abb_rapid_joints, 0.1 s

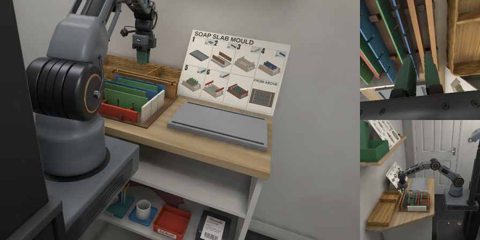R joints -11 44 67 0 69 -79, 620 108 145, 0 0 -100, 100 0 0, 16. Torso joints 505. Base. Camera -315 -343 415, 86 24 -46, 32 -94 11
MoveAbsJ [-11.0,44.1,66.8,-0.2,69.3,-79.1], vmax, fine, tool0;
g_MoveTo 16.0;
Set_torso [505.0];
Set_base [0.0,0.0,0.0];

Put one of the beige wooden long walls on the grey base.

MoveAbsJ [-10.8,45.1,69.3,0.1,65.3,-79.4], vmax, fine, tool0;
